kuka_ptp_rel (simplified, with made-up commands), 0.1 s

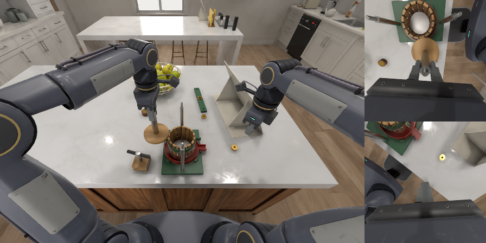R joints 3 4 13 98 -20 83 -32, 383 -242 274, 0 1 -100, 71 -70 -1, 0. L joints -20 21 9 81 -21 89 -65, 444 110 297, 0 1 -100, -99 11 0, 24. Torso joints 589. Base. Head 0 47. Camera 52 0 682, 68 0 -73, 0 -100 0

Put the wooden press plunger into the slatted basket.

R: PTP_REL {A1 -0.03, A2 -0.02, A3 0.02, A4 0.01, A5 -0.01, A6 0.02, A7 0.05}
L: PTP_REL {A1 -1.95, A2 2.97, A3 0.49, A4 -2.88, A5 -0.03, A6 0.38, A7 2.65}
L: GRIP(0.4)
